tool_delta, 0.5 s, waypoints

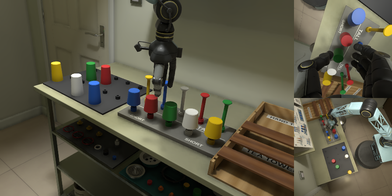R 71 363 847, 1 100 7, 25 -7 96, 58, tips 0 -42 176, 30 40 178, 0 40 178, -30 39 178. Camera 540, 3 44 90, 100 -6 0

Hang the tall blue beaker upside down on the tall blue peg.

R681551519502502453501t500499500i500500500m500501500r500500500
